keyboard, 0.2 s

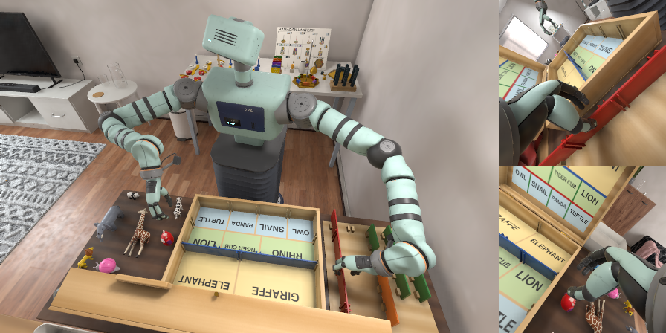R -275 632 425, 25 97 -4, -16 0 -99, 34, tips 13 16 105, 20 62 105, 5 62 105. L 282 728 264, -3 100 1, 99 3 -15, 28, tips 12 -19 105, 20 -59 106, 6 -60 106. Base. Camera 818, -1 71 70, 100 1 0

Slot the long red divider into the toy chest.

L> a1 f20 w1 x12 thumb 0 -6 0 index 0 6 0 middle 0 6 0
